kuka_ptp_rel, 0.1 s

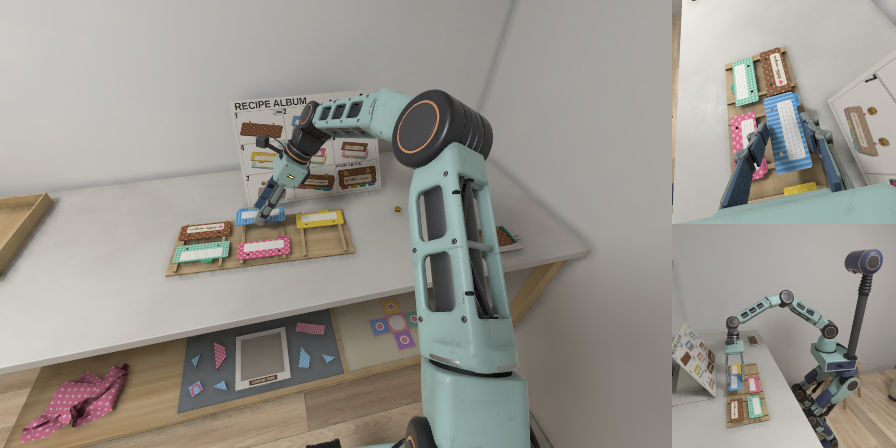R joints 11 53 37 69 7 59 -84, 630 261 70, -4 58 -82, 100 6 0, 55. Torso joints 237. Base. Camera 3 127 579, 73 -7 -68, -10 -99 0

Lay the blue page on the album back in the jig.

PTP_REL {A1 1.23, A2 -0.84, A3 0.17, A4 1.39, A5 0.31, A6 -0.35, A7 -0.33}
GRIP(49.2)
